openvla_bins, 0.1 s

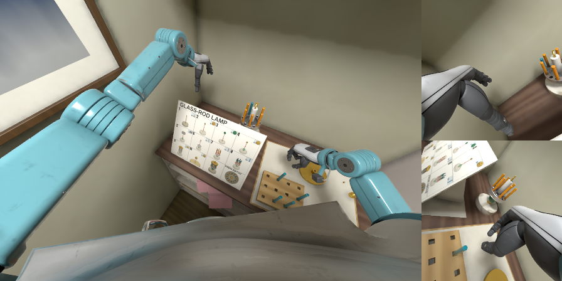R 341 91 589, 0 57 83, -28 -79 54, 8, tips 15 31 124, 16 63 125, 6 44 74. L -29 -259 603, 10 47 88, -47 80 -38, 96, tips 15 12 123, 21 -106 124, 4 -106 125. Base. Camera 701, 0 -57 -82

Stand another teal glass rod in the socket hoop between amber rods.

128 135 130 128 131 132 22 128 128 128 128 128 128 128 128 128 128 128 128 128 128 128 255 128 128 128 128 128 128 128 128 128 128 128 128
